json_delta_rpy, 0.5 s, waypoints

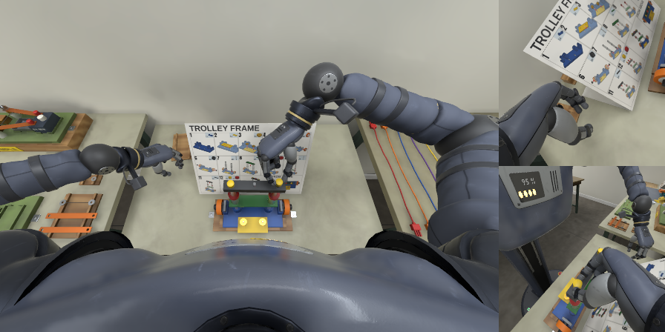R 272 -70 304, -48 -14 -87, -25 97 -1, 6, tips 15 31 124, 16 58 125, 7 45 63, -10 43 56, -22 41 51. L 380 270 143, -1 0 -100, -76 65 0, 28, tips 15 -26 124, 24 -69 126, 7 -68 125, -10 -40 66, -21 -39 60. Base. Head 0 63. Camera 113 0 691, 45 0 -89, 0 -100 0

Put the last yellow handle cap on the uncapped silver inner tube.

{"right": {"position": {"x": 0.1, "y": 0.0, "z": -11.3}, "rotation": {"roll": -0.1, "pitch": 0.0, "yaw": 0.0}, "grip": 0.00, "thumb": {"thumb_x": 1.2, "thumb_y": 14.2, "thumb_z": -4.1}, "index": {"index_x": 2.1, "index_y": -14.1, "index_z": -5.0}, "ring": {"ring_x": -0.1, "ring_y": 0.3, "ring_z": -0.3}, "little": {"little_x": 0.4, "little_y": 0.0, "little_z": 0.2}}, "left": {"position": {"x": 0.0, "y": -0.1, "z": 0.0}, "thumb": {"thumb_x": -0.1, "thumb_y": -0.1, "thumb_z": 0.0}, "index": {"index_x": -0.3, "index_y": -0.5, "index_z": 0.0}, "middle": {"middle_x": 0.0, "middle_y": -0.1, "middle_z": 0.0}, "ring": {"ring_x": 0.0, "ring_y": -0.1, "ring_z": -0.4}, "little": {"little_x": -0.2, "little_y": -0.4, "little_z": -0.4}}, "base": {"forward": -0.2, "left": 0.0, "turn_left": 0.0}}
